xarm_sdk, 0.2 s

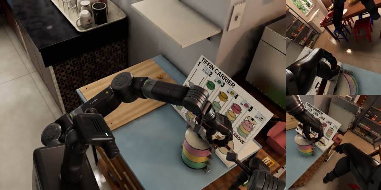R 585 -228 256, -11 27 -96, 92 39 0, 96, tips 15 -12 123, 21 106 124, 4 106 125, -13 107 122, -28 104 102. L 615 -70 214, 0 -1 -100, -81 59 -1, 17, tips 15 -29 124, 24 -59 126, 6 -64 125, -10 -43 56, -22 -42 51. Base. Camera 111 -484 1088, 30 62 -73, 90 -43 1
right.set_servo_cartesian([585.3, -228.4, 255.5, 179.8, -16.9, 113.3])
right.set_gripper_position(850)
right.move_thumb(14.9, -12.0, 123.1)
right.move_index(21.1, 105.6, 124.2)
right.move_middle(4.0, 106.3, 125.3)
right.move_ring(-12.5, 106.7, 121.6)
right.move_little(-28.1, 104.4, 102.2)
left.set_servo_cartesian([614.7, -69.6, 214.3, -179.6, -0.1, -126.1])
left.set_gripper_position(155)
left.move_thumb(14.8, -29.1, 124.4)
left.move_index(23.9, -59.3, 125.7)
left.move_middle(6.3, -63.8, 125.2)
left.move_ring(-10.1, -43.0, 55.7)
left.move_little(-22.3, -42.0, 50.8)
base.move(0.0, 0.0, 0.0)

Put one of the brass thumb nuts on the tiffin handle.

right.set_servo_cartesian([585.1, -228.5, 255.7, 179.8, -16.9, 113.3])
left.set_servo_cartesian([615.4, -69.4, 207.1, -179.6, -0.1, -126.0])
left.set_gripper_position(20)
left.move_thumb(15.6, -41.5, 121.3)
left.move_index(22.8, -54.0, 124.1)
left.move_middle(6.1, -56.9, 122.4)
left.move_ring(-10.2, -43.2, 55.6)
left.move_little(-21.9, -42.1, 50.9)
base.move(0.1, -0.1, 0.0)
